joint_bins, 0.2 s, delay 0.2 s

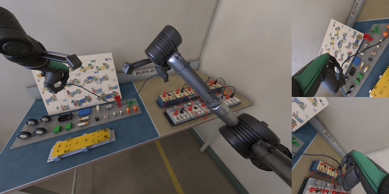R joints 69 15 -45 111 7 -114 27, 552 -80 251, 25 -37 -90, 97 13 21, 1, tips 17 34 107, 18 57 108, 7 45 63, -10 43 56, -22 42 51. L joints 118 72 -90 125 66 -96 44, 466 313 249, -7 37 -93, -100 -7 5, 1, tips 19 -35 107, 18 -57 108, 6 -45 62, -10 -43 56, -22 -42 51. Torso joints 214. Base. Head 0 31. Camera 161 0 472, 76 0 -65, 0 -100 0

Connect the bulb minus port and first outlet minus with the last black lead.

125 135 146 128 135 132 129 0 128 127 129 128 128 128 128 128 128 128 128 128 128 128 128 125 103 135 106 135 132 137 0 128 128 128 128 128 128 128 128 128 128 128 128 128 128 128 128 128 128 128 128 128
